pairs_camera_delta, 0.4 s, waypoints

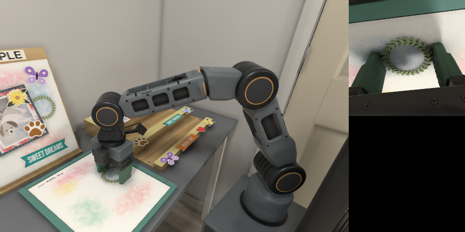R -167 153 555, -8 89 45, 88 28 -39, 69. Base. Camera 416, 8 -89 -45

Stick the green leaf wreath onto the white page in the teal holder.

position x=+0 y=-2 z=-1 rotation rx=+0.5 ry=+0.0 rz=+0.1 grip=+8 | base forward=+1 left=+0 turn_left=+0.0
